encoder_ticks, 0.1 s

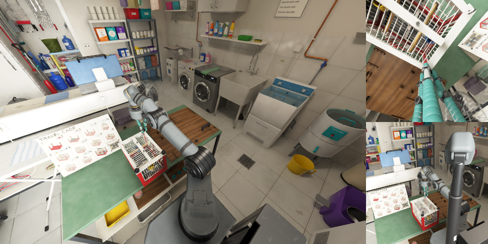R joints 42 -49 68 19 -38 114 160, 683 -48 211, 0 0 -100, 19 98 0, 23. Torso joints 845. Base. Camera 6 116 847, 59 -47 -66, -62 -78 0
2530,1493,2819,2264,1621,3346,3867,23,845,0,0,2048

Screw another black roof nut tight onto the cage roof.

2527,1496,2816,2265,1619,3349,3872,0,845,0,0,2048
